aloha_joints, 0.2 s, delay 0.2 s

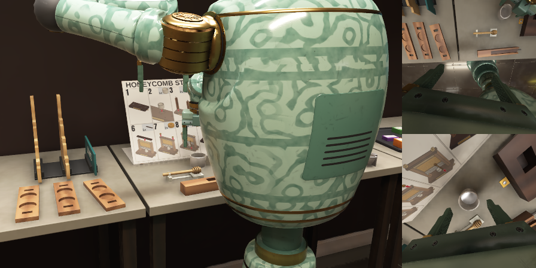R joints 75 10 -90 65 101 -95 120, 525 -49 81, 1 -1 -100, -58 -82 0, 80. L joints 109 43 -92 126 138 -110 97, 361 154 322, 1 0 -100, -36 -93 0, 110. Torso joints 381. Base. Camera -663 594 509, 84 -46 -28, -48 -88 2
[1.905, 0.757, -1.598, 2.193, 2.416, -1.928, 1.690, 1.00, 1.307, 0.174, -1.562, 1.134, 1.761, -1.653, 2.101, 0.73, 0.381, 0.000, 0.000, 0.000]

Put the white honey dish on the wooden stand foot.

[1.905, 0.758, -1.598, 2.193, 2.416, -1.928, 1.690, 1.00, 1.266, 0.149, -1.560, 1.063, 1.725, -1.608, 2.043, 0.73, 0.381, 0.000, 0.000, 0.000]
